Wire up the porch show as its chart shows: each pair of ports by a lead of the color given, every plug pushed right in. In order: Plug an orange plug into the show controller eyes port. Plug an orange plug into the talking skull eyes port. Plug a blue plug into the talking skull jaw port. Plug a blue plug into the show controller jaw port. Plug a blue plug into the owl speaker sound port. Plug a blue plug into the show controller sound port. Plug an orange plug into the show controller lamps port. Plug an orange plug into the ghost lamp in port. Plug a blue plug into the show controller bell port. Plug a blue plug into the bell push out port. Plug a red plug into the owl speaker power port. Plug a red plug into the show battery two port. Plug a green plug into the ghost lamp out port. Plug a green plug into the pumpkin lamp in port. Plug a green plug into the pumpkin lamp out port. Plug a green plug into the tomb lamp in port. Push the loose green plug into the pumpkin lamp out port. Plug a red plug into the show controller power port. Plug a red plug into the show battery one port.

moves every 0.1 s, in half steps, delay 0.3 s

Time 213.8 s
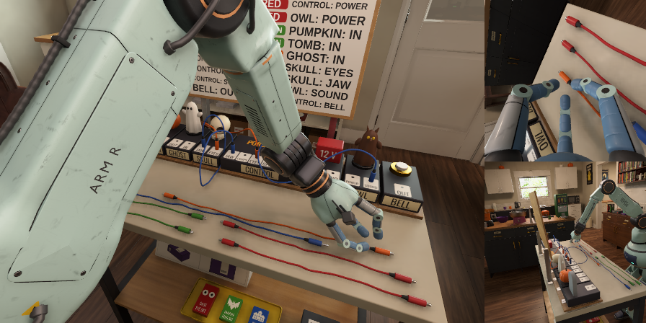C534 R563612345570567475437574523023t500481646i517510646m483510646e484499325

R511504496
R509504495
R508502497
R508502497
R509502495
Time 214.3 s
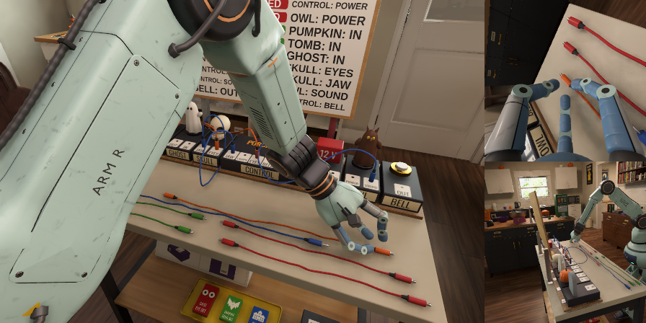C534 R566613344570567475437574523023t500481646i517510646m483510646e486500325

R509502495
R509504495
R509504495
R508504497
R508506497
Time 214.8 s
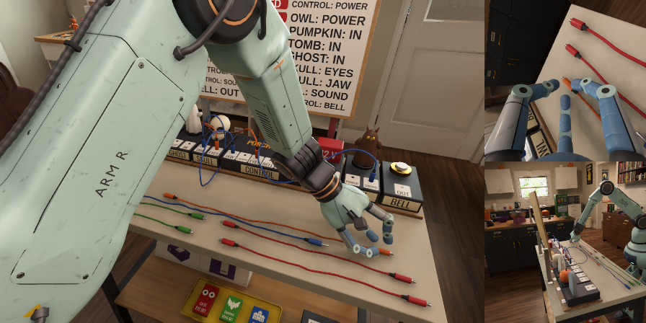C534 R568613343570567475437574523023t500481646i517510646m483510646e487501325

R505508498
R503510499
R503510499
R503510499
R502510501
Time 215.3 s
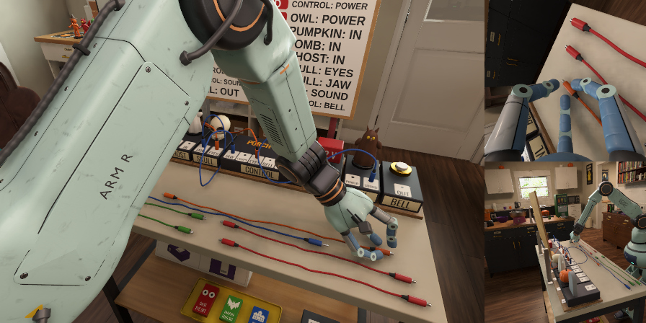C534 R570615342570567475437574523023t500481646i517510646m483510646e489502325

R500500500
hold
hold
hold
hold
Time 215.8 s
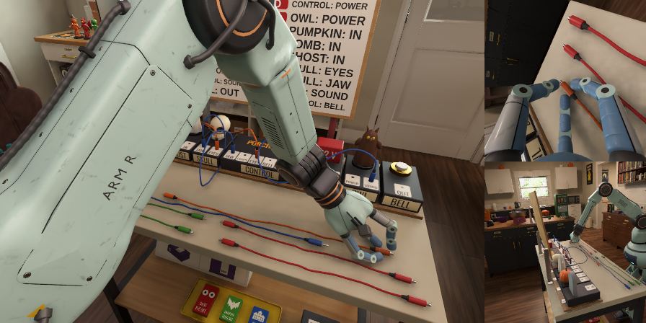C534 R570616342570567475437574523022t500481646i516509646m483509646e489503326

hold
Rt500501500i499501500
Rt500502499i497499499m503499499
R500502500t500508497i490495496m510495496
Rt500513494i484491491m516490491
Rt500513494i484490490m516490490
Rt500507497i487494493m513494493
Rt500490505i505507504m495507504
R500502500t500496503i496502500m504502500
R500504500t500505498i488496494m512496494
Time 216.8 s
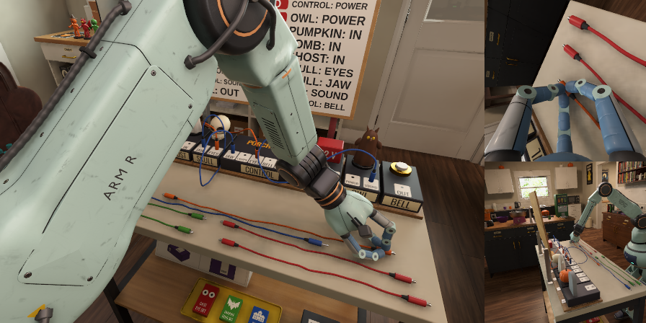C534 R570616342570567475437574523003t500493641i510502643m489503643e490503326

R500506500t500514492i480490487m520490487
R500508500
R500506500t500504498i486495492m514495492
Rt500507496i482494488m518494488
R500506500
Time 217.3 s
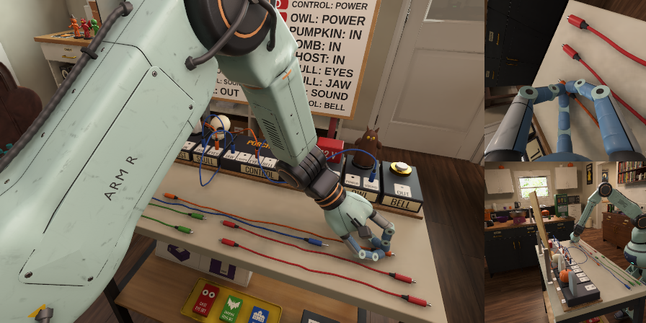C534 R570617342570567475437574523002t500494642i510502644m490502644e490504326

hold
hold
R494486504
R487466510504500502500
R481446513521510503500
R476440514538520504500
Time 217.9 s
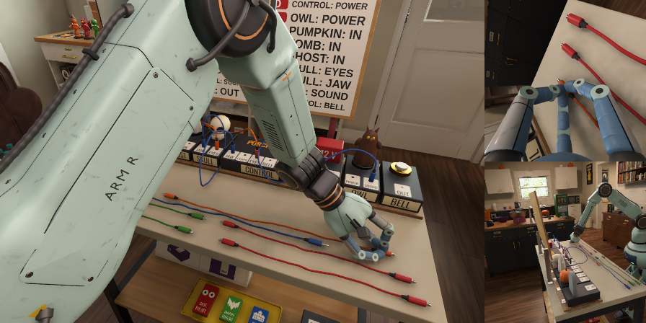C534 R570617342570567475437574523002t500494642i510501643m490501643e490504326

R475438513544524504500
R473438517546524505500
R467444520547522508500
R457452527548522510500
R446464533548522515500
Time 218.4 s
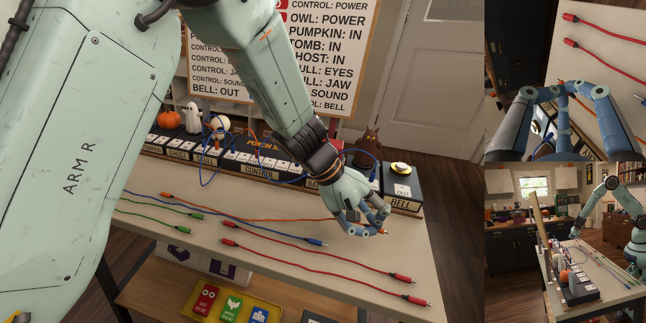C534 R564603347566574485441563551002t500494642i510501643m490502643e482493318

R438478536546520516500
R437488540545520518500
R433494543545520522500
R430494544544520524500
R429494541542520523500
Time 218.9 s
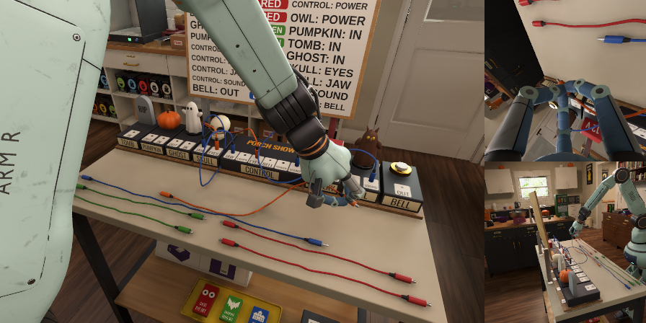C534 R550593356557582508451526583002t500494642i510501643m490502643e471482307

R429496543542520525500
R429498543542520525500
R435500539538518523500
R443500534530516522500
R449502532524514519500
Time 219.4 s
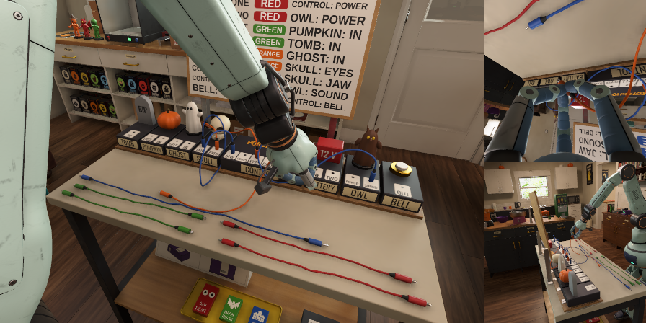C534 R531591369543584533468480593002t500494642i510501643m490502643e464478301

R455502528521510516500
R471502516513506510500
R487502505
hold
hold
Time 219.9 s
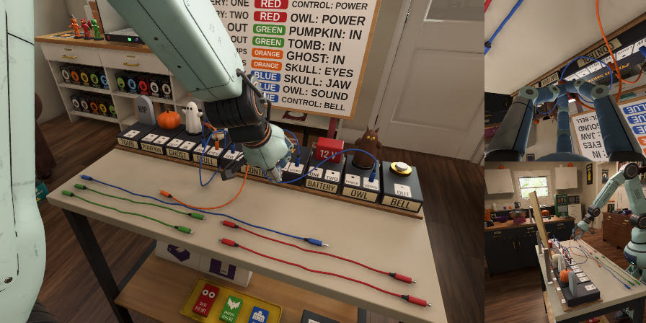C534 R517590378536580548486454588002t500494642i510501643m490502643e460477299

hold
hold
hold
hold
R497500501502500501500
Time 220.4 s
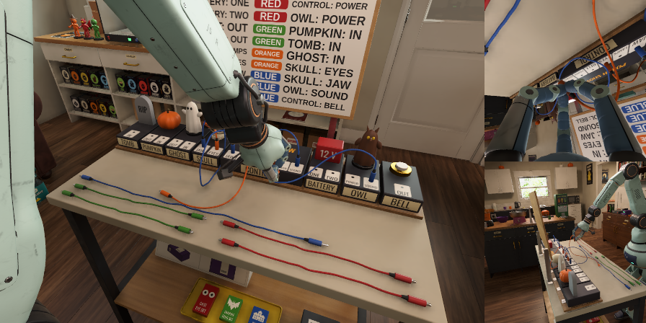C534 R517590378535580549487453587002t500494642i510501643m490502643e460477299

R484498511508504506500
R469496521515510511500
R448496534525514522500
R434496541532518527500
R442496533525514522500
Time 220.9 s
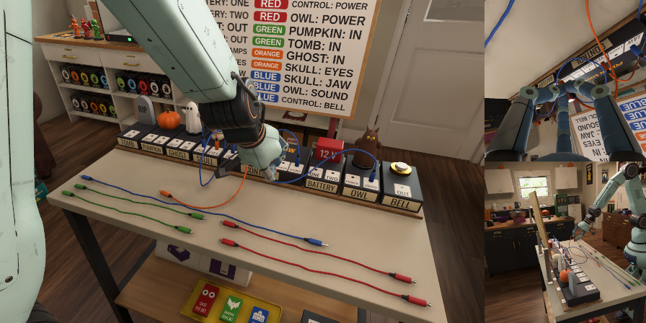C534 R514590380534579551490449585002t500494642i510501643m490502643e460477298

R460500526517510516500
R456506540520512520500
R447510560523516523500
R462520571515510515500
R487530573
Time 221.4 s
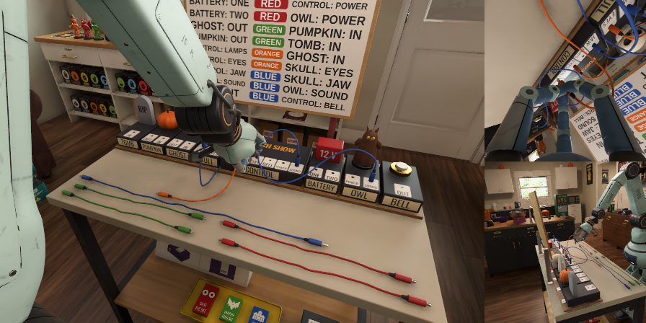C534 R501589389527572564513432572002t500494642i510501643m490502643e458477299

R507534564
R515530550
R514522539502500501500
R509516528
R504510515
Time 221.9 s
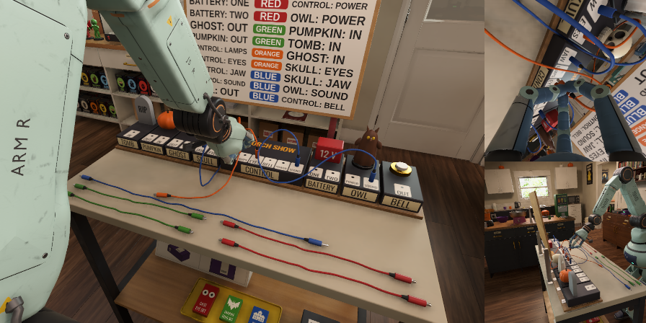C534 R496595407525569568523427564002t500494642i510501643m490502643e461483313

hold
hold
hold
hold
hold
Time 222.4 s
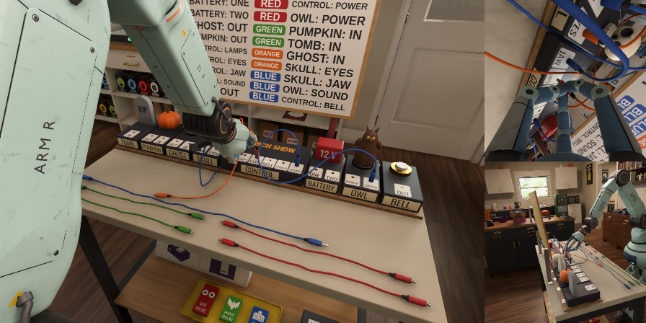C534 R498598412525568569524427564002t500494642i510501643m490502643e464487319

hold
R502500501
R502502505
R503504508499500502500
R503504508
R503504508499500502500
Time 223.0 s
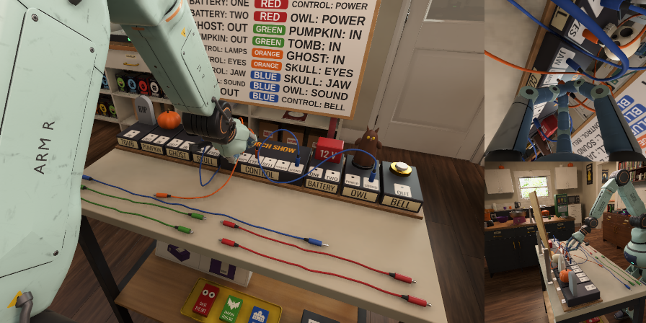C534 R498598412525568569524427564002t500494642i510501643m490502643e464487319

R503504508
R504506506
R505506504
R505506504
R507506505
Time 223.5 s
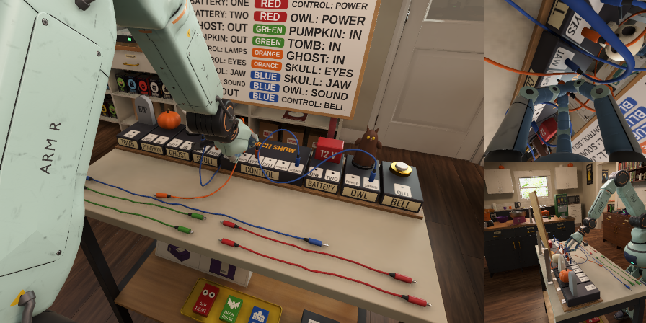C534 R499599415524569568525427564002t500494642i510501643m490502643e465489321

R505506504
R500506500
R499506497
R499506497
R498508499
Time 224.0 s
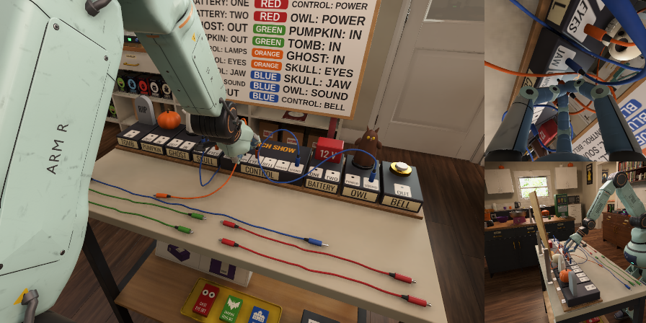C534 R500601416524569568525427564001t500494641i510501643m490502643e465490323

R498508499
hold
hold
hold
hold
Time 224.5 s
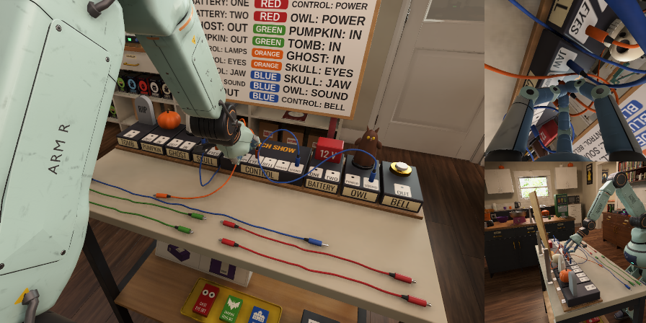C534 R500602416524568569525427564001t500495641i510502644m490503643e466490323

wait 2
R500506500t500510494i477491484m522490484
Rt500511493i476490483m523490483
R501508498
R499510497i476490482
R498512499
R500512500
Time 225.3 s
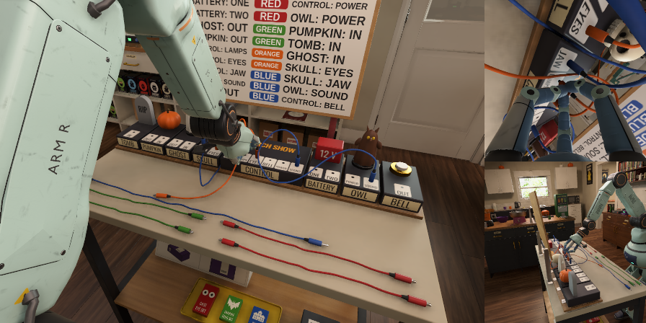C534 R500602416524568569525427564001t500496641i510502644m490503644e466490323

hold
hold
hold
R499504497t500507495i478491485m521490485
R499500497t500499500i488496493m512496493
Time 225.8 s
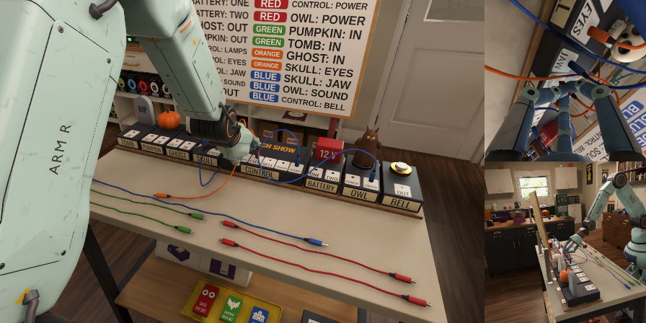C534 R500603416524568569525427564000t500497641i510503644m490503644e466491324

R500498500t500490505i500504501m500503501
R500496500497500501500t500487506i505507503m495506503
R499492502485500504500i506507503m494507503
R502486505473500508500
R504482506467500510500i502501501m498502501
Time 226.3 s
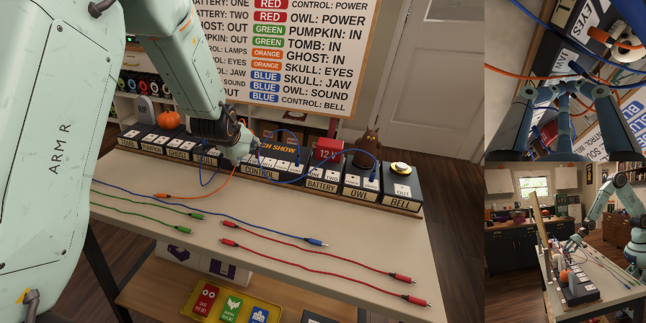C534 R500602415524569568525428564005t500490644i510504644m490504644e466490323

R502482505467500510500m499501501
R500484504467500511500
R502484505467500511500
R503486508467500511500
R504488511467500511500
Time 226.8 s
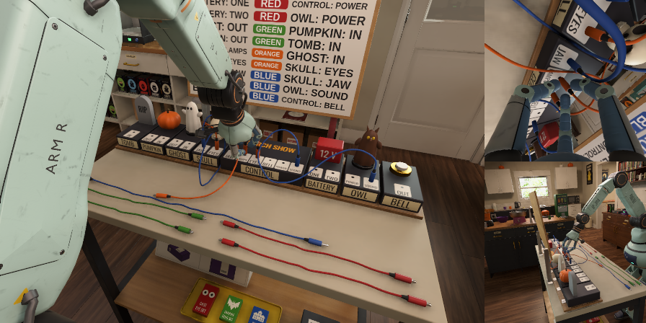C534 R500599416518586548530448580020t500482647i515509647m485509647e465490323

R505492513469500510500
R505496513474498510500
R503500508484498506500
R501500503495500502500
hold
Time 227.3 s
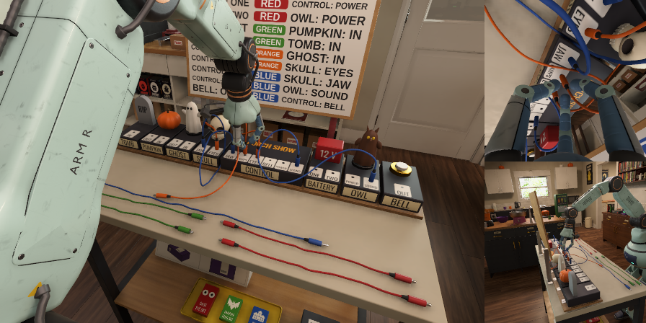C534 R501596418508598521534478591020t500482647i516509647m485509647e468496330

hold
hold
Rm500500499
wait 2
R500502504
R499502506t500506500i495497500m503498501
R500504504
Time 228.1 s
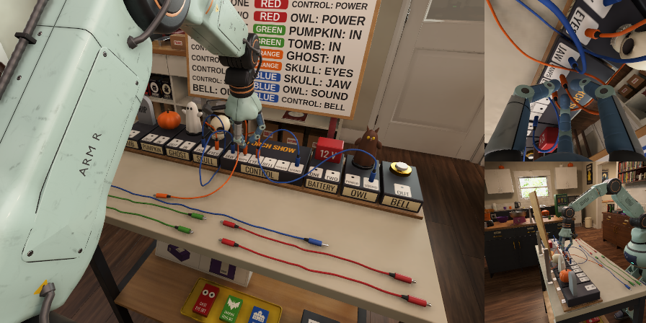C534 R501596418506598516534483592019t500482647i516509647m485509646e469500333

Rt500506499i495497499m504498500
R500502500t500506500i495497500m505498500
R498502499t500505500i495497500m505498500
R499504497t500505500i495497500m505498500
R500506496t500499499m501499499
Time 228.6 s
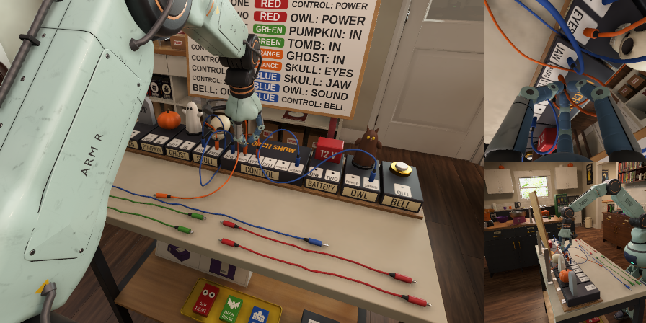C534 R501596419506598516534483592008t500489647i511506647m488506647e469501334

R500510496t500505498i494496497m506496497
R500514496t500509496i489494493m510494494
R500516496t500511495i487493492m513492493
R498520495i487492492
R498522495
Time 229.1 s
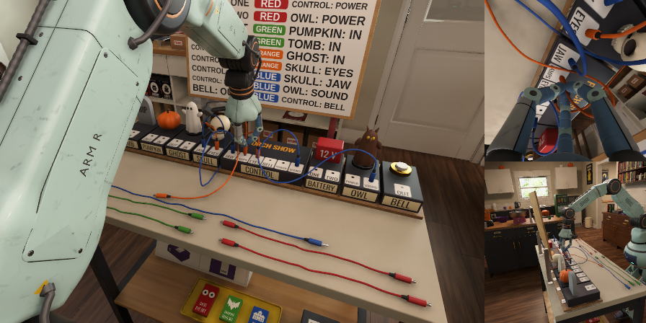C534 R501597418506598517534482592002t500493647i508504648m491506647e469500334

R500526496
R499524497
R499526497
R501526498
hold
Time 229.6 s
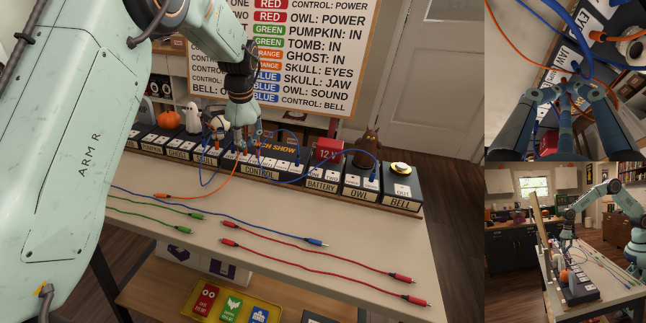C534 R500599417506598517534482592001t500495646i507505647m491507647e469500334

R501524498
hold
R501522498
R501516498t500503498i492495495m508493496
R500508500t500493500i502501498m499498499
R500500500t500487501i508505499m493502500
R498494499t500487501i509505500m492503500
R498482499m492503501
R499472497i503502500m494503500
